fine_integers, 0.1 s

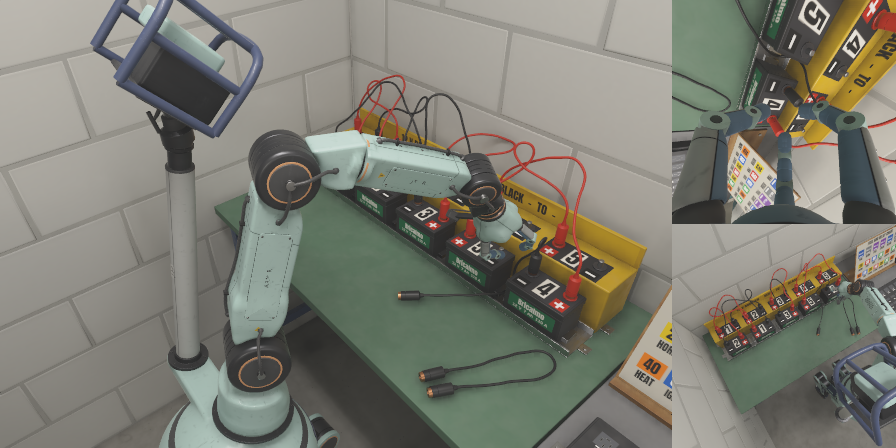R 509 -148 227, 52 -3 -85, 85 -8 52, 38, tips 0 -26 146, 23 14 146, -23 15 146. Base. Camera -265 -626 949, 45 65 -61, 80 -60 -5
50913,-14788,22733,19962,18186,5290,3786,0,-2603,14560,2349,1395,14592,-2321,1463,14593,0,0,0

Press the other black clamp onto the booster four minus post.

46862,-12262,22602,22155,18693,3078,4203,0,-2832,14616,2572,1453,14682,-2541,1500,14653,12,9,0
